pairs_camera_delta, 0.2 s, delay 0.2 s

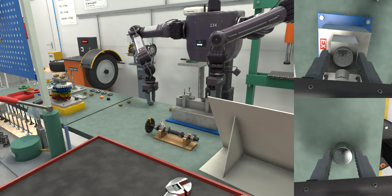R 27 19 1404, 5 95 32, 61 -28 74, 39. L 327 12 1035, 5 95 32, -61 28 -74, 51. Base. Camera 1360, -5 -95 -32

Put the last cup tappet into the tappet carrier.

R: position x=+0 y=-1 z=-1 rotation rx=+0.0 ry=+0.0 rz=-0.1 grip=-39 | L: position x=-1 y=-1 z=-1 rotation rx=+0.0 ry=-0.2 rz=+0.0 | base forward=+0 left=+0 turn_left=+0.0
